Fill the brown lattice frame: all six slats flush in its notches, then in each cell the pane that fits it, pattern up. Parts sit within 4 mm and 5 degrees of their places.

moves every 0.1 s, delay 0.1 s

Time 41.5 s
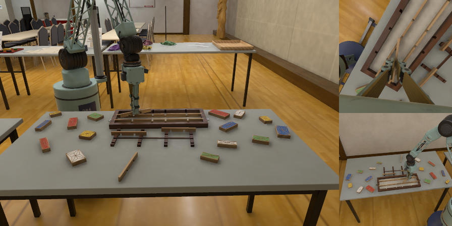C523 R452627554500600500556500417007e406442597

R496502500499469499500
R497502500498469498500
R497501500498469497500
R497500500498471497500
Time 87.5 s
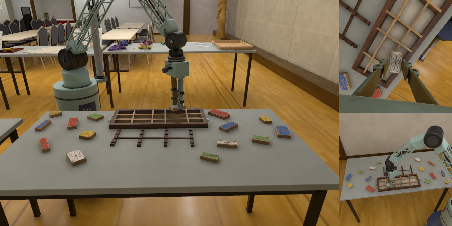C523 R503624569503600499457502590043e429451608

R446500500500509502500
R446500500500510502500
R447501500499510501500
R446502499499510501500
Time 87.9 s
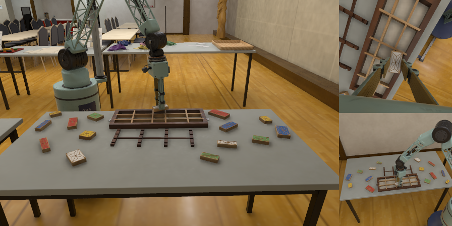C523 R483624569504600498469503595043e419445608

R446502499500510502500
R446502500500510502500
R447503500499510502500
R451503500499509501500
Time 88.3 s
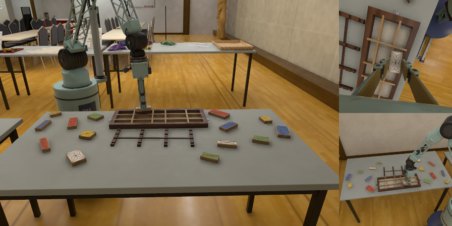C523 R456625569505600496486505599043e404437607

R457504499500508502500
R467503499500506502500
R479503499500504502500
R490502500
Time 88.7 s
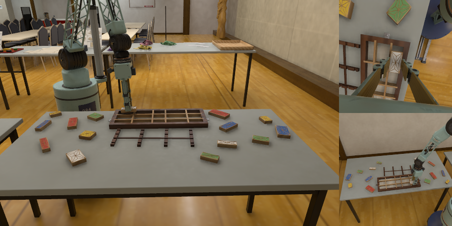C523 R438627569505600495497505600043e397435606

R497501499
hold
hold
hold
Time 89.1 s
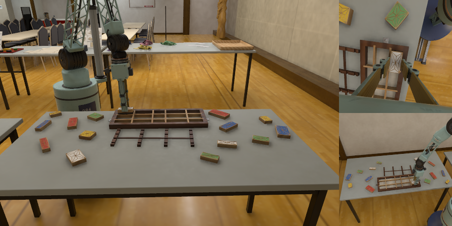C523 R437627569504600495498505600043e397435606

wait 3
R500501500
R500504500
R500505500
R499504501
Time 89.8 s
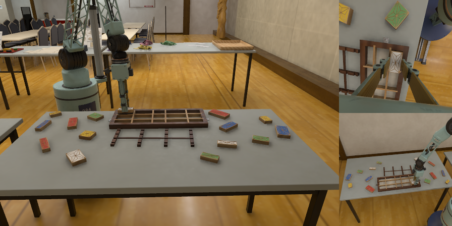C523 R437628568504600495498505600043e398436605

R498502502
R499502501501500501500
R500504500502500502500
R500506499504500503500
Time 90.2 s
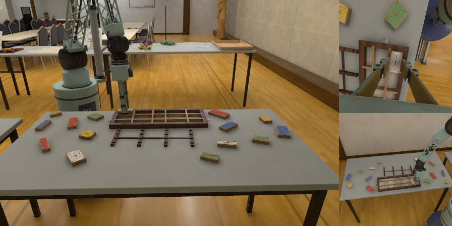C523 R436629569503600496497504600043e399437603

R501506499503500502500
R501505499
R501505500500500500500
R500507500
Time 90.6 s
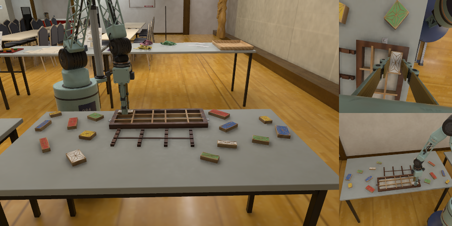C523 R437631568500600500497500600043e401438601

R500500500
hold
hold
hold
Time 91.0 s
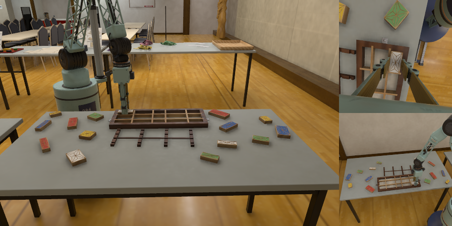C523 R437631568500600499498501600043e401438601

hold
hold
R500500500500500500510
R500500499500500500509
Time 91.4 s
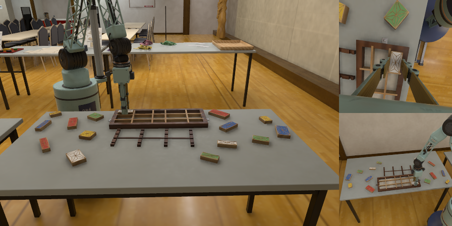C523 R437631568500600500497500600043e401438601

hold
hold
hold
hold
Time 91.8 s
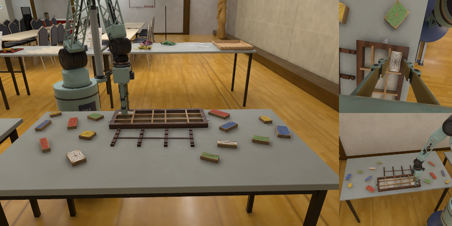C523 R437631568500600500497500600052e401438601

R500496500
R499491500500501500518
R490489499500504500500
R480491498500508500500
R469493496500513500500
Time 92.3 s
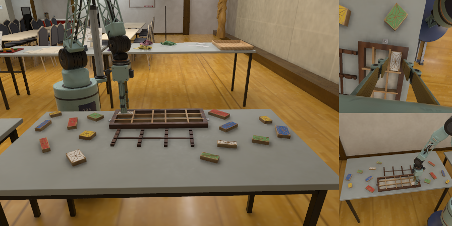C523 R434627568500600500502500600065e396435603

R461495495500516500500
R458498494500517500500
R458499495500517501500
R458501495500518502500
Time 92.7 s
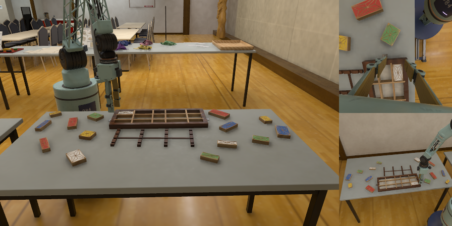C523 R419625566502600500522500597070e387433602

R459501494500517502500
R463503495500515502500
R468505496500513502500
R478506497500509502500
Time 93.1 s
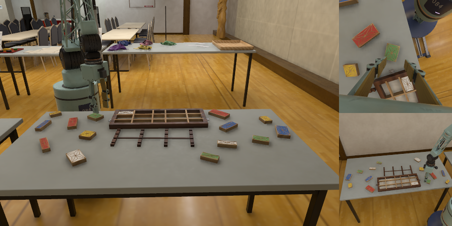C523 R402626563502600500546499589070e377431599

R487505498500505502500
R494503499
hold
hold
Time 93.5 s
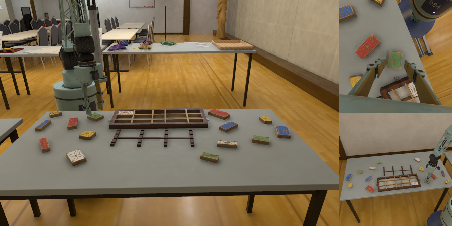C523 R395628562501600500554499584070e375432596

hold
R499505500
R498510499
R499513499
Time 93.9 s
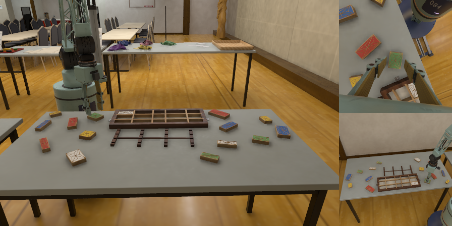C523 R395628562500600500554500584070e376432595

R500511500
R500508500
R500505500
R500503500
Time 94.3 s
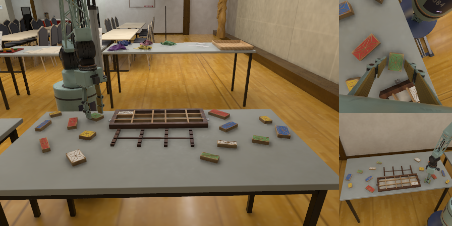C523 R395634562500600500554500584070e379435589

hold
hold
R500500500499500500475
hold
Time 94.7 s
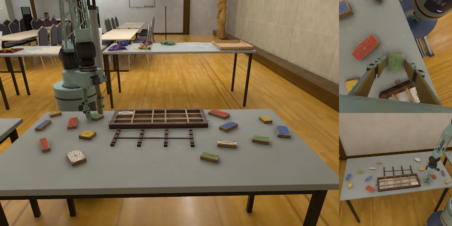C523 R395634562500600500554500584070e379436589

hold
hold
hold
hold
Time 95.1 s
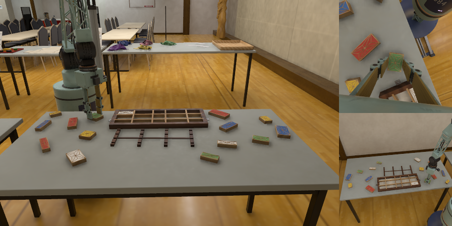C523 R395634562500600499554500584055e379436589

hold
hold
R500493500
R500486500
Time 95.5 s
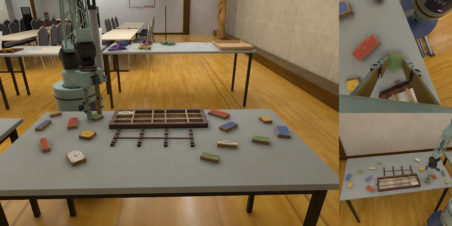C523 R395634562500600499554500584055e379436589

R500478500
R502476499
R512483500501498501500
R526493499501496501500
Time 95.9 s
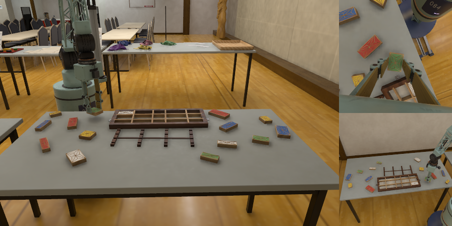C523 R397624562500600499553501585057e374430600

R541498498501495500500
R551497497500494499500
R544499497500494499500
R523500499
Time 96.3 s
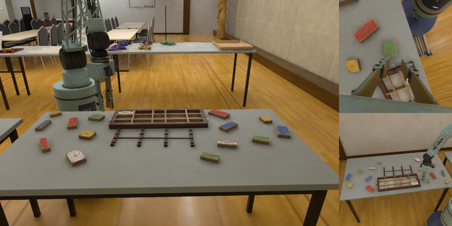C523 R414623561498600499547502588045e382431601

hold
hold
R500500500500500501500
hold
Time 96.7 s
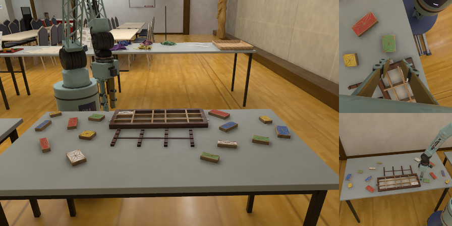C523 R417623561498600499546501589045e385432602

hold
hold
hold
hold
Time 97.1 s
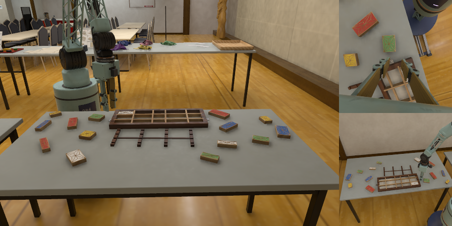C523 R417623561497600499545502589045e386432602

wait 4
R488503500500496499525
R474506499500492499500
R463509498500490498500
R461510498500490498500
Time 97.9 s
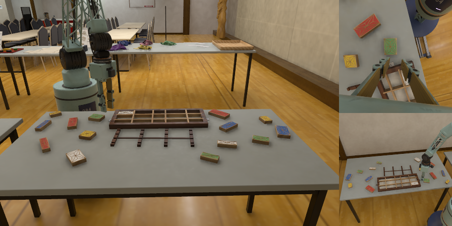C523 R409625560499600499538501592055e381432599

R469508498500492499500
R481504499500495501500
R491502500500497502500
hold
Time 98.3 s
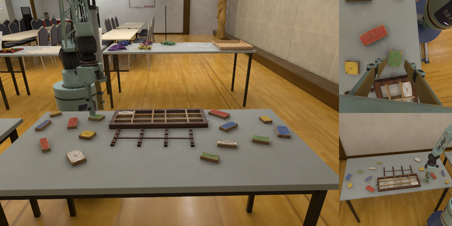C523 R398628560502600500529500596070e376432595

hold
hold
R500505499
R499510499
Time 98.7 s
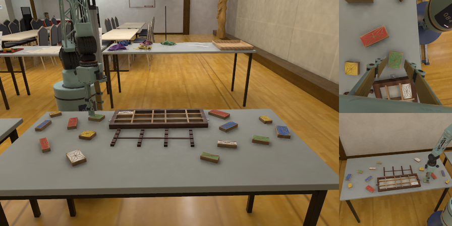C523 R398628560500600500527500596070e377433594

R499513500
R500511500
R500508500
R500505500
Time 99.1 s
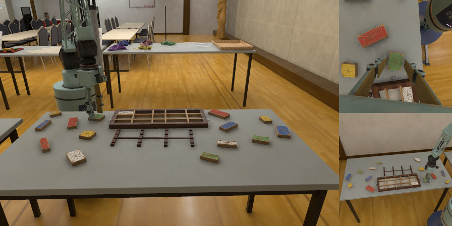C523 R397633560500600500528500596070e380436589

R500502500
hold
hold
R500500500500500500475
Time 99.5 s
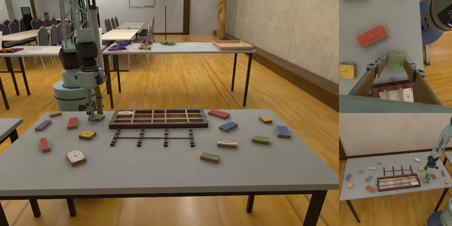C523 R397634560500600500528500596070e380436589

hold
hold
hold
hold
hold
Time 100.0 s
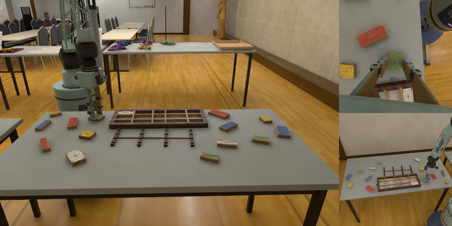C523 R397634560500600500528500596055e380436589

hold
hold
R500493500
R500486500
R500478500
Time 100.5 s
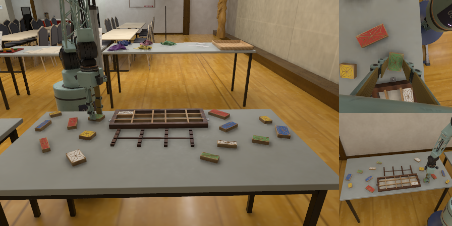C523 R397632560500600500528500596055e378434592

R502476500
R512482500500499500500
R526493499500498500500
R540498498501497500500
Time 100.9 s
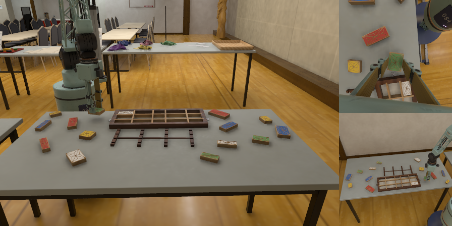C523 R401623560500600499527501596055e377431600

R550497498501496500500
R554497498500496499500
R554499498500497498500
R554500498500497497500
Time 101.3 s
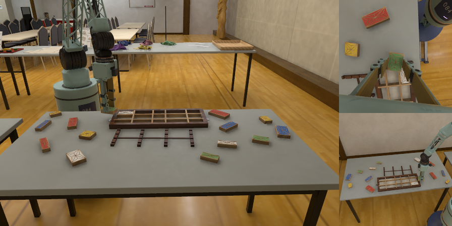C523 R422622559498600499522501598055e390434601

R555500499501497497500
R554500499501496497500
R554501498500496497500
R554500498500497497500
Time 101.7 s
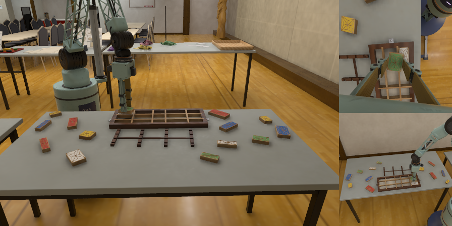C523 R446622558498600500517501599055e402439601

R554500498500497498500
R554501498501496498500
R555502498501496498500
R554501498501497498500
